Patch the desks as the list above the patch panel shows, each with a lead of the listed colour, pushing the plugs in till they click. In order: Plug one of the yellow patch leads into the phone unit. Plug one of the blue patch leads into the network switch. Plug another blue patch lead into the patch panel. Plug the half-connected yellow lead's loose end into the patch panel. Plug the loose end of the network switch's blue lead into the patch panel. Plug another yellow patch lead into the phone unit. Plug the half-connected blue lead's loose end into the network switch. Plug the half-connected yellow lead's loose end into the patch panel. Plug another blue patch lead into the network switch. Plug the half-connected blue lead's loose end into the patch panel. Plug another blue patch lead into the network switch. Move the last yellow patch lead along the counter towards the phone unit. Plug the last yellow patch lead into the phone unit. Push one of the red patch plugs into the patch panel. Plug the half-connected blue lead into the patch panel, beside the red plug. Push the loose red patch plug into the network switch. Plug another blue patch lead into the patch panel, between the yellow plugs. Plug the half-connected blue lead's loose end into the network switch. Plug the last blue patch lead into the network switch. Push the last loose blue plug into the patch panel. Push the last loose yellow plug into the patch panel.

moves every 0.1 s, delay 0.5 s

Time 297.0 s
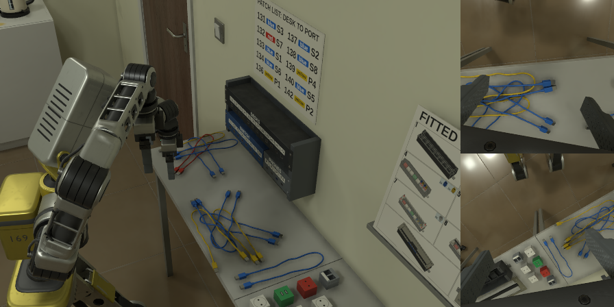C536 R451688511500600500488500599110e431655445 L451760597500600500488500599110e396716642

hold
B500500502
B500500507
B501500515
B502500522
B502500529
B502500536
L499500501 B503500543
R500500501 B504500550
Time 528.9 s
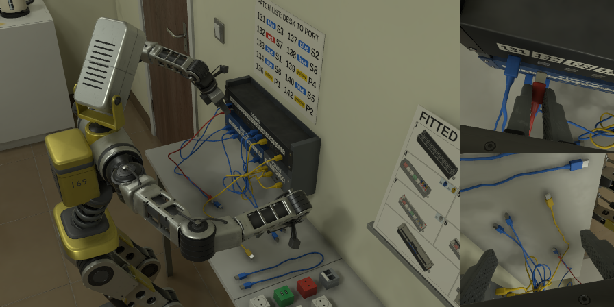C536 R533769532478585548410500457100e482718470 L498744663544587522543501410014e412694689

hold
hold
hold
hold
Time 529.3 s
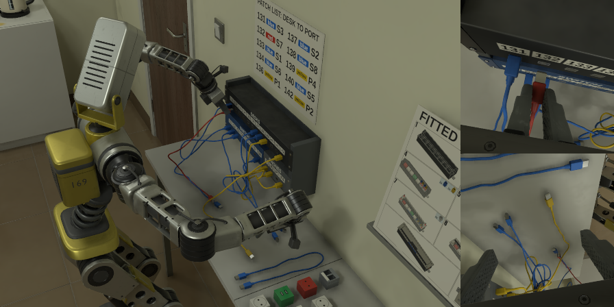C536 R533768532478585548410500457100e482718470 L498744663544587522543501410014e412694689

hold
hold
hold
hold
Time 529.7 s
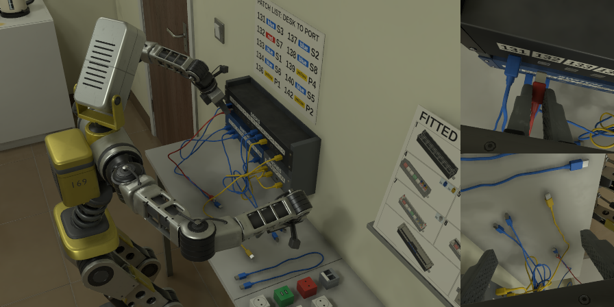C536 R533768532478585548410500457100e482718470 L498744663544587522543501410014e412694689

hold
hold
L503500501
L506500502
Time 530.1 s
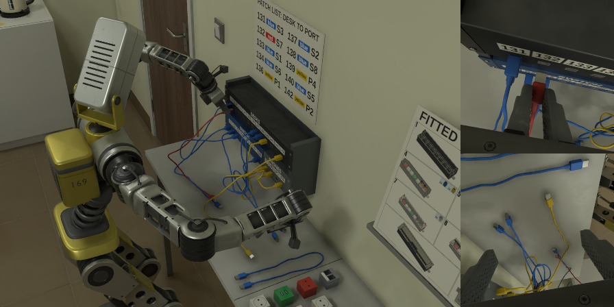C536 R533768532478585548410500457100e482718470 L498744663544587522543501410014e412694689

L507500502
L507499502
L507499503
L508500504
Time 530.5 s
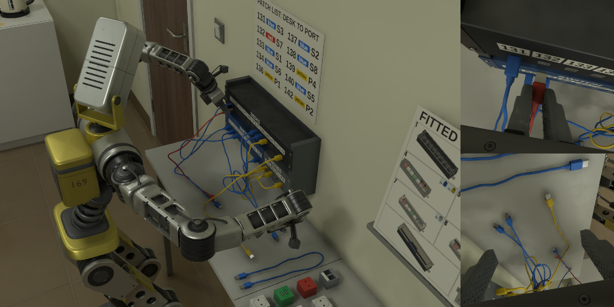C536 R533768532478585548410500457100e482718470 L498744663544587522543501410014e412694689

L510500504
L512500505
L513500505
L513500506
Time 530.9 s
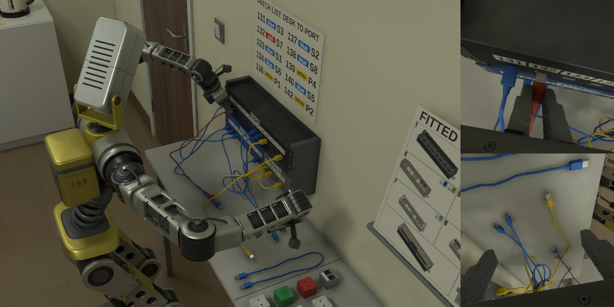C536 R533768532478585548410500457100e482718470 L501744664544587522543501410014e414694688

L511500505
L509500504
L506500502
L504500501
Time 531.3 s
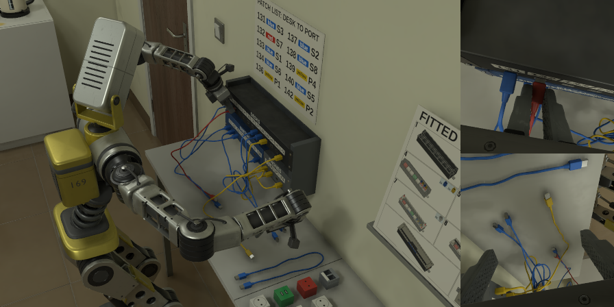C536 R532768532478585548410501457100e482718470 L502744665543588521543501410014e416694687

L503500501
hold
hold
L501500500500500500500
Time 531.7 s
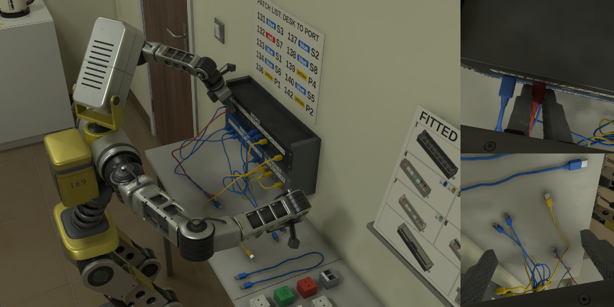C536 R532768532478585548410501457100e482718470 L503744665542588522543501410014e417695687

hold
hold
hold
L500500500500500500500
hold
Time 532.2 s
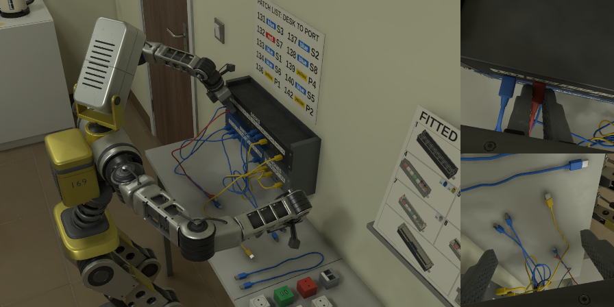C536 R532768532478585548410500457100e482718470 L503744665543587522543501410014e416695687

hold
hold
L500500500500500500510
L500500500500500500509
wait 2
L500499500
L499494499501500498500
L498488497
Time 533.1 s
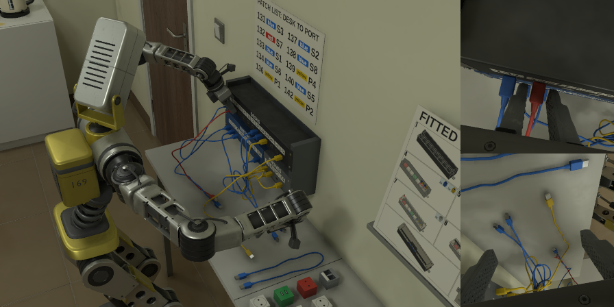C536 R533768532478585548410500457100e482718470 L503744665543588522543501410023e416695687

L494483492500503499500
L490482485500507500505
L487487476500512500500
L486497467500518501500
L487509460499523501500
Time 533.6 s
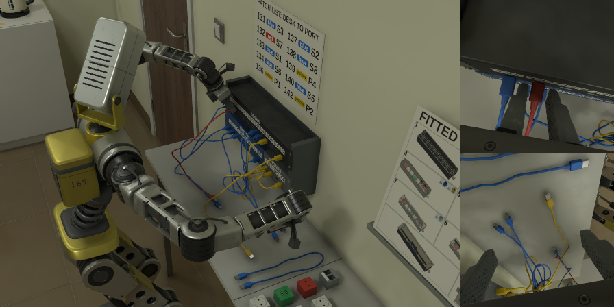C536 R533769532478585548410500457100e482718470 L503742665544587522543501410023e416694687

L488519456499527501500
L488524455500528501500
L487525455500528502500e508509500
L487525455499529502500e510509498
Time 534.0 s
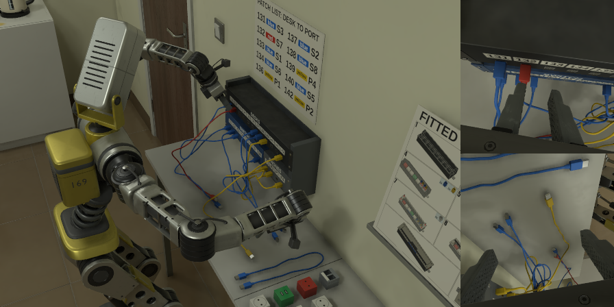C536 R533768532478585548410500457100e482718470 L498736655547587514527501404028e413692688

L487527458499529501500
L488531464500528501500
L490535471500528501500
L493541479500527501500
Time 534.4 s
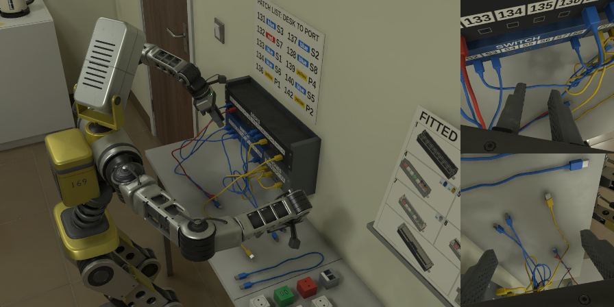C536 R533768532478585548410500457100e482718470 L493744638548588497492501400028e414695689

L495546486500524501500
L496550492500519501500e509527499
L497552494500514500516e508525498
L498550495500508500500
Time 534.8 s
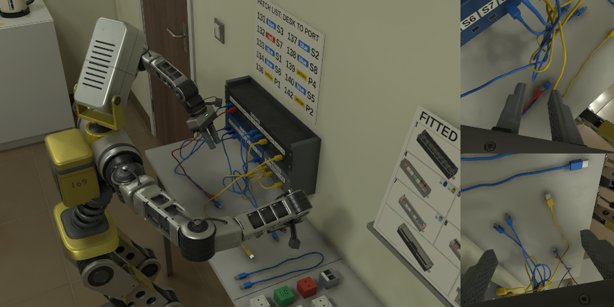C536 R533768532478585548410500457100e482718470 L487759619539589476446501416028e420703688

L498545496
L499535497
L499524498
L499512500
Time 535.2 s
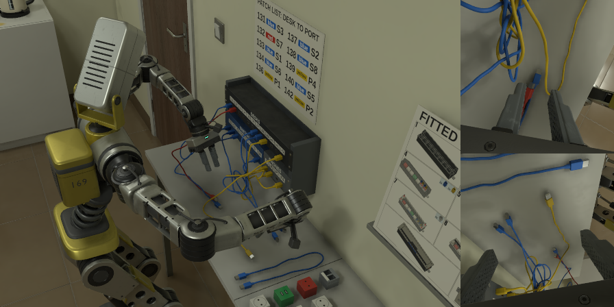C536 R533768532478585548410500457100e482718470 L486777615530589466425500433028e423712688

L500503500
hold
hold
L500500500
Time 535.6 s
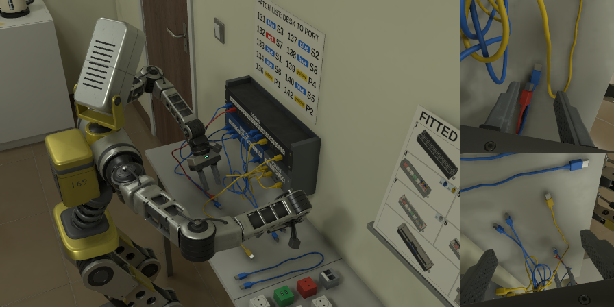C536 R533768532478585548410500457100e482718470 L485796613528589465422500437044e427724686

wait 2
L507505495500502500460
L514510490500503499460
L516515488500503499474
L513518490500503500500
L507518495
L501515500
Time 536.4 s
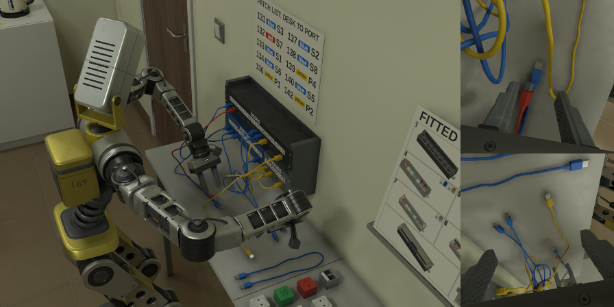C536 R533768532478585548410500457100e482718470 L485797613529589465422500437044e427724686

L496509506
L493505509
L492502511e491497508
L492501511e491496508
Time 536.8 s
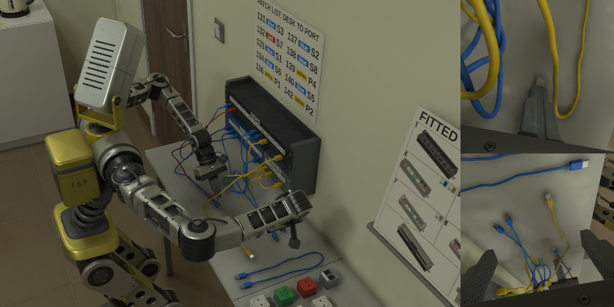C536 R533769532478585548410500457100e482718470 L491803609527589464420500441000e433729681

L493500510e492497507
L494500507500500500534
L497495501
L500491495
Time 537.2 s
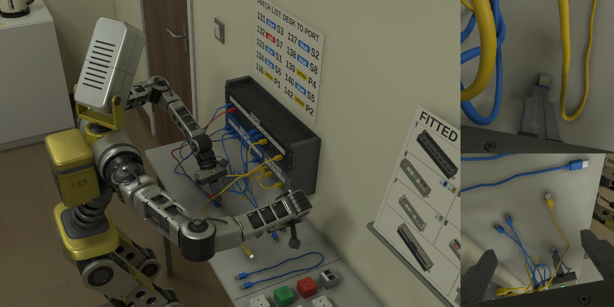C536 R533768532478585548410500457100e482718470 L490807611527589463419500441000e432731681

L501489492
L500489492
L500492495
hold
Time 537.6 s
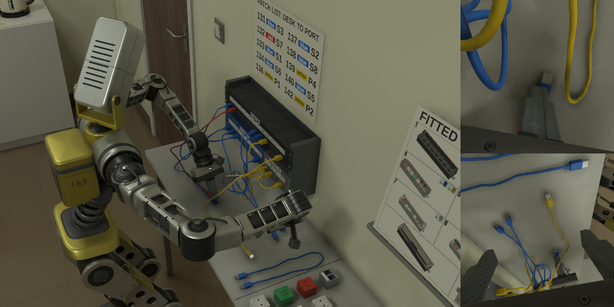C536 R533769532478585548410500457100e482718470 L487807615527589463420500441019e428730685

hold
hold
hold
hold
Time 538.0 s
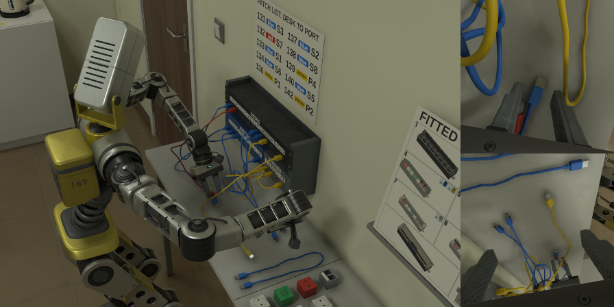C536 R533768532478585548410500457100e482718470 L487803612527589464419500441034e429728684

hold
hold
hold
hold
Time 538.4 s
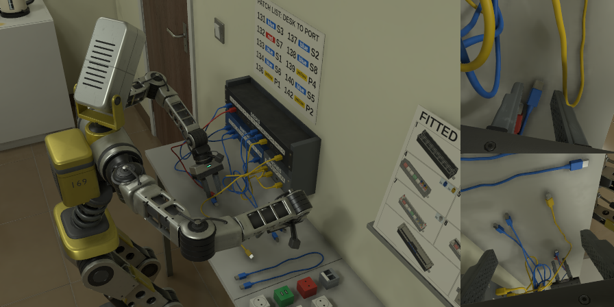C536 R533768532478585548410500457100e482718470 L487803612527589463419500441034e429728684

hold
hold
L500502500502504496491
L499505501505509492500
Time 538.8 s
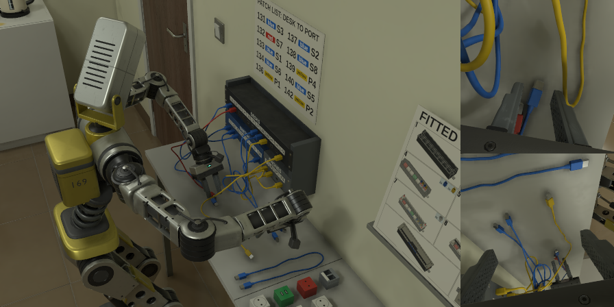C536 R533768532478585548410500457100e482718470 L487803612527589463419500441034e429728684

L499508500505511490500
L499511499504510491500
L499513500503506494500
L500512501
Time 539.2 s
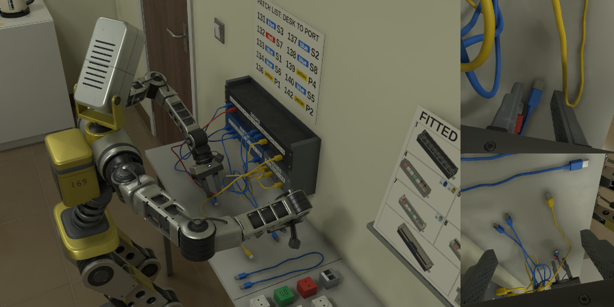C536 R533768532478585548410500457100e482718470 L487803612528589464419501441034e429728684

L499510502
L499506503
L499503502
hold
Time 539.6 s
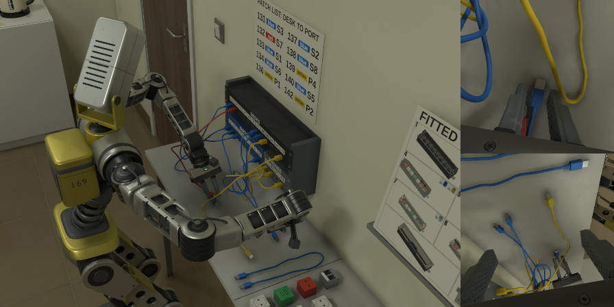C536 R533768532478585548410500457100e482718470 L486806612533588465413514453025e429729684

hold
L500500500500500500475
hold
hold
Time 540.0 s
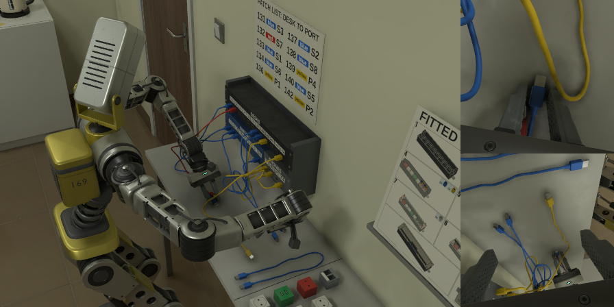C536 R533768532478585548410500457100e482718470 L486810612535587466412517455025e428732684

hold
hold
hold
L499494501500498500500e499494502
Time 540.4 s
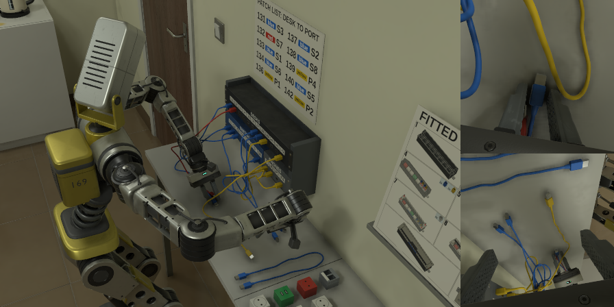C536 R533768532478585548410500457100e482718470 L486810613535587466412517455015e428732684

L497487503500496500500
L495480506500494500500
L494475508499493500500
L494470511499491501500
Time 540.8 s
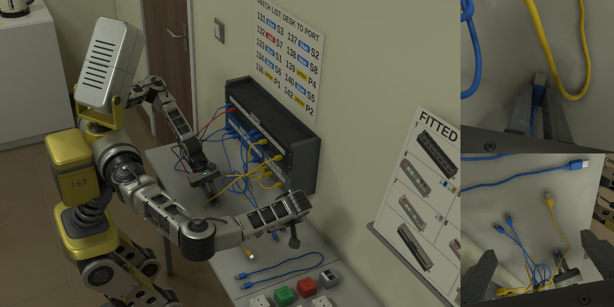C536 R533768532478585548410500457100e482718470 L486810613535587466412517455014e428732684

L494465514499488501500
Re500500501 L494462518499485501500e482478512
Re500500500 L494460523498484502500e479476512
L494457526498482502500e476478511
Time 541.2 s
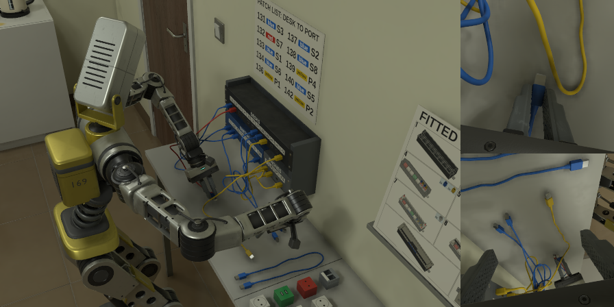C536 R533769532478585548410500457100e482718470 L484804614537587468416517449015e426729686

L495456527497481502500e474478510
L496457526497480502500
L498459524497478502500
L500463521497477502500
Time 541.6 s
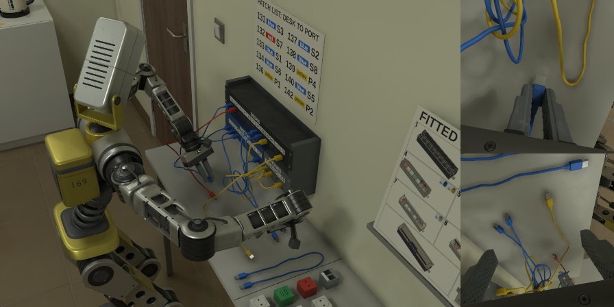C536 R533769532478585548410500457100e482718470 L482788621542587474427515433014e419722691

L501465518497476501500
L503467515497474500500
L504469513497474500500e504480494
L505470512498474500500
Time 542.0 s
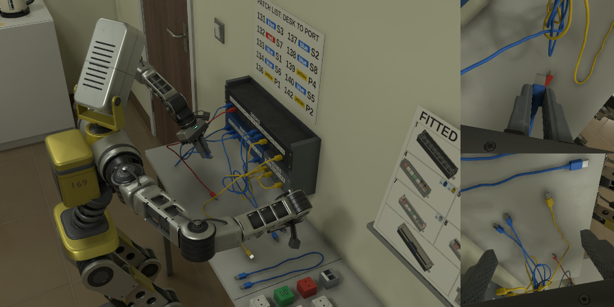C536 R533768532478585548410500457100e482719470 L480770633546587483449510414014e408713696

L506471512498473500500
L511472513498474499500
L516473514498476499500
L521479514499480499500
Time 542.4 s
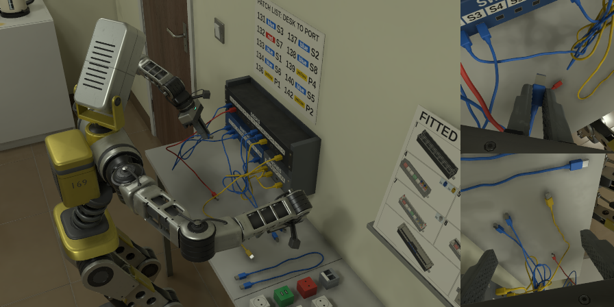C536 R533768532478585548410500457100e482719470 L480755640549587496484504401014e404706696

L525487514499485499500
L526498513500490500500
L524506512500494500500e514500493
L521511510
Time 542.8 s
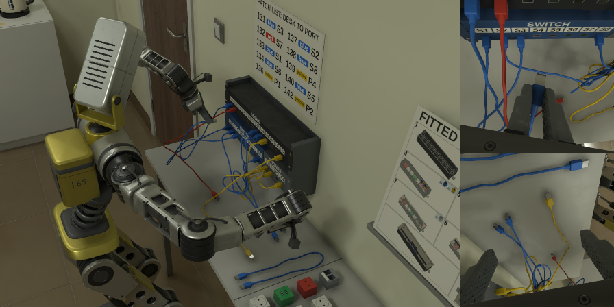C536 R533769532478585548410500457100e482718470 L485741647548587514527501404014e409696691

L518513508
L513512506
L509508504
L505504502
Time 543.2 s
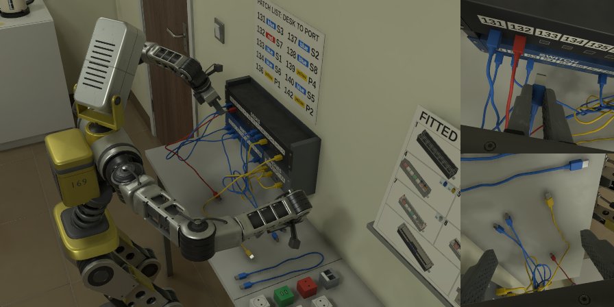C536 R533768532478585548410500457100e482718470 L494738652545587521542500409014e415695688

hold
L500500500
hold
hold
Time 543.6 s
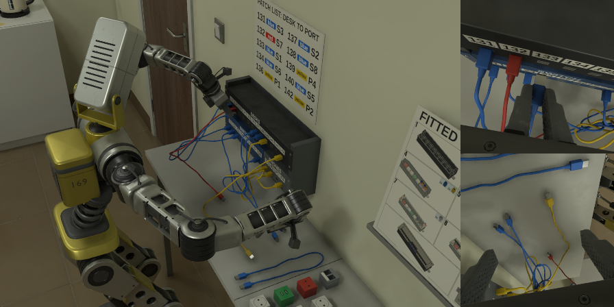C536 R533769532478585548410500457100e482718470 L501743655545587521543500410014e419697687

hold
hold
L500499500
hold
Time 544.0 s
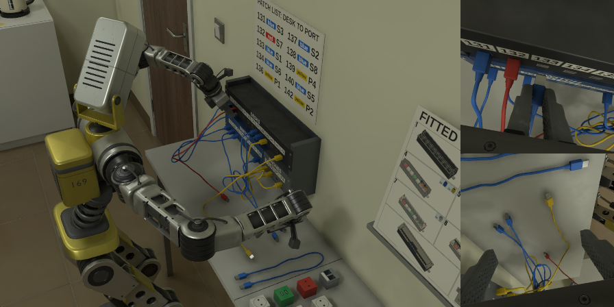C536 R533768532478585548410500457100e482718470 L502744655545587521543500410014e420698687

hold
hold
hold
L503500501
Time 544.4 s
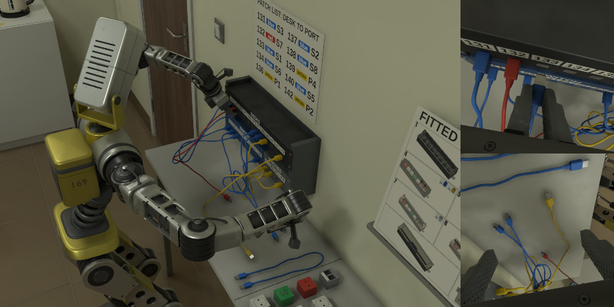C536 R533768532478585548410500457100e482718470 L502744655545587521543500410014e419698687

L506500502
L507500503
L507500503
L507500503
L508500504
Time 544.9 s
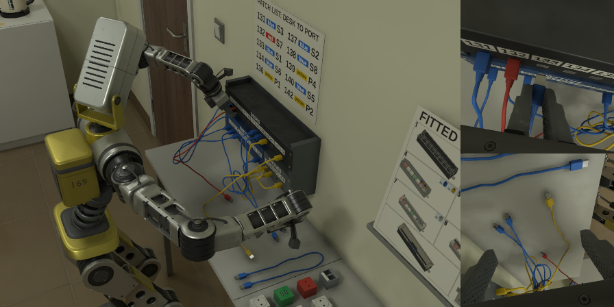C536 R533768532478585548410500457100e482718470 L502743655545587521543500410014e419697687

L510500504
L511500505
L512500505
L513500506
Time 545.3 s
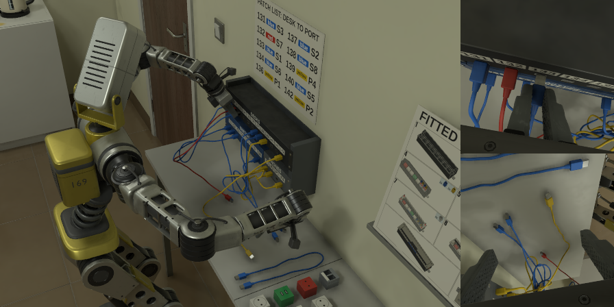C536 R533768532478585548410500457100e482718470 L505744656545587521543500410014e421698686

hold
L509500504
L506500503
L503500501501500497500
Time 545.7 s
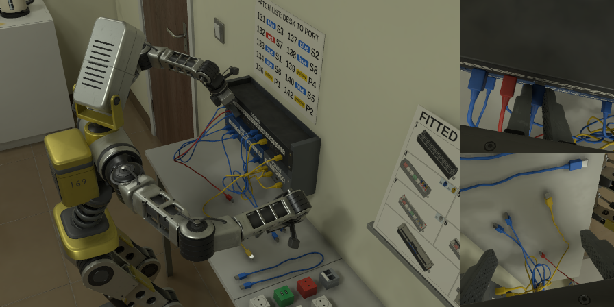C536 R532768532478585548410501457100e482718470 L507744658544588521543500410014e422698685

hold
hold
hold
L501500500500500500500
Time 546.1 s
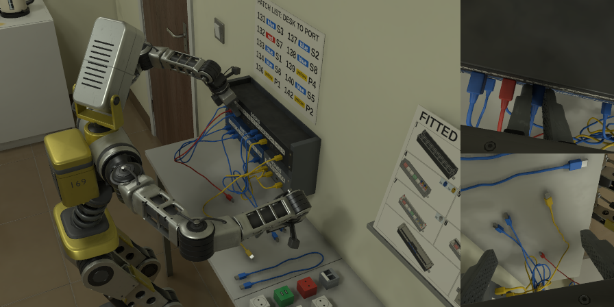C536 R532768532478585548410501457100e482718470 L507744658543588521543500410014e423698685

hold
hold
hold
L500500500
hold
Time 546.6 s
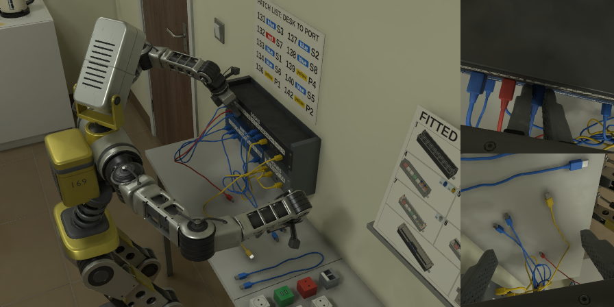C536 R532768532478585548410500457100e482718470 L507744658544587521543500410014e423698685

hold
hold
L500500500500500500510
L500500500500500500509
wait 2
L500499500
L500496500
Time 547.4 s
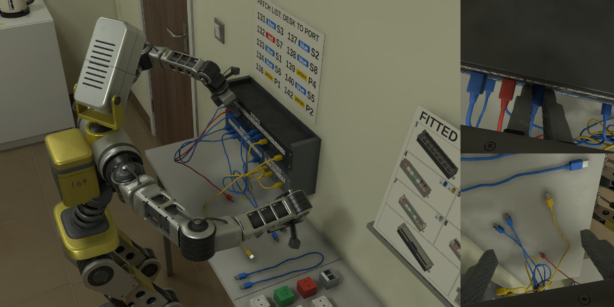C536 R533768532478585548410500457100e482718470 L507744658544587521543500410014e423698685

L500492499500500499500
L497486498
L492482497499500500505
L486480496496502501500
L481482494493504502500
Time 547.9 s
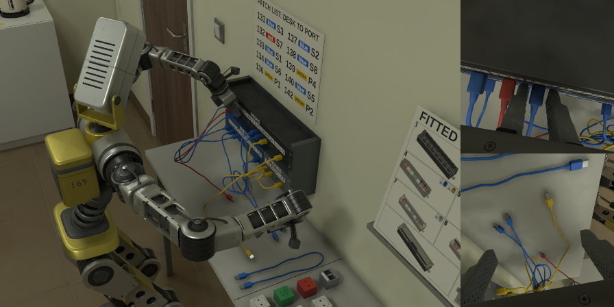C536 R533768532478585548410500457100e482718470 L507744658544587521543500410023e423698685

L475486494488506504500
L472490493483507505500
L470494491479509505500
L469495489477510504500
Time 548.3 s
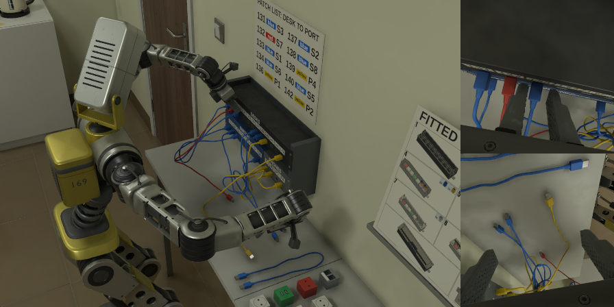C536 R533769532478585548410500457100e482718470 L506738657545587521543500410028e421696685

L469495487476510503500
L471494486476509501500
L474493485475507500500
L477492485474505500500
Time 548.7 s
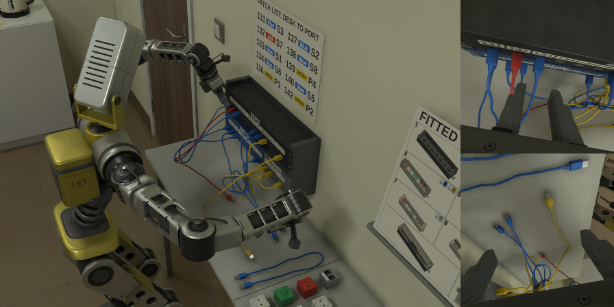C536 R533768532478585548410500457100e482718470 L494731654541591498535483408028e410699692

L481491485473503499500
L485489485473501499500
L489488486473498500500e479513503
L493488488473496500500
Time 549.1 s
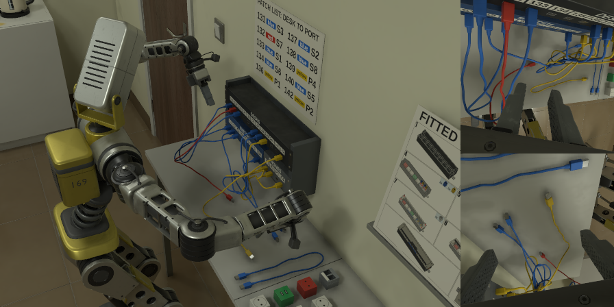C536 R533768532478585548410500457100e482718470 L483729649536587466524456414028e401705696

L498487490474494501500
L502487491474492503500
L506488493474490504500
L509488495475489506500
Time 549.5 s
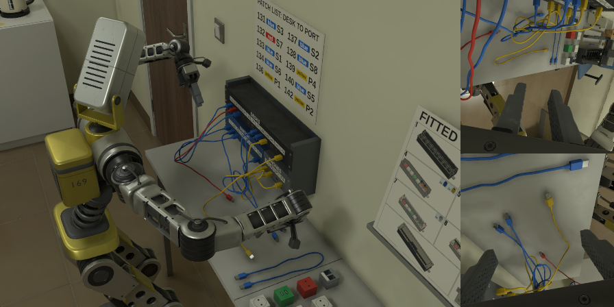C536 R533768532478585548410500457100e482718470 L474724641535562430520422440028e388715700

L512489497476488507500
L515490498477488508500
L516491500478488509500
L518492501478487510500
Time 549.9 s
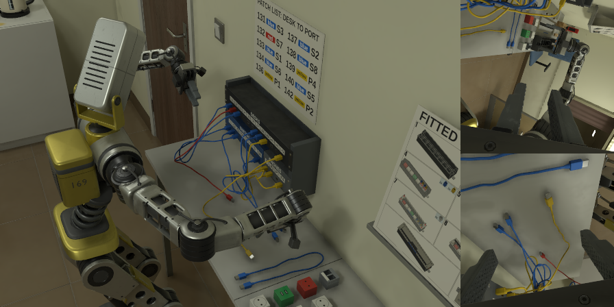C536 R533768532478585548410500457100e482718470 L473719638541536416525407472028e383719700

L518493501478487510500
L518494502479488511500
L519495502480488512500
L519496501480488513500
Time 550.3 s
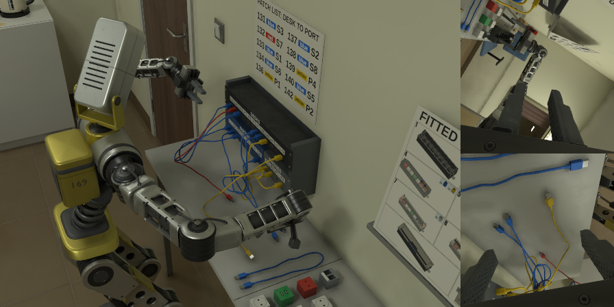C536 R533768532478585548410500457100e482718470 L478715636554510416536407512028e380723700

L518496501480488513500
L517498501481488513500
L517498500481488513500
L516499499482489514500
